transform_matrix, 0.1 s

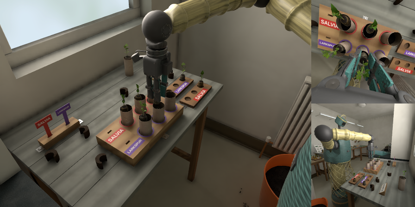R 638 -45 1010, 0 0 -100, 6 -100 0, 22. Camera 258 434 1451, 49 -61 -62, -78 -62 0
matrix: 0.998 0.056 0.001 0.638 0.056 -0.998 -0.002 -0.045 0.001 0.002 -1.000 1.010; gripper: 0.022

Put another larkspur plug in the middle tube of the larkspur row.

matrix: 0.999 0.054 0.001 0.638 0.054 -0.999 -0.001 -0.046 0.001 0.001 -1.000 1.006; gripper: 0.020
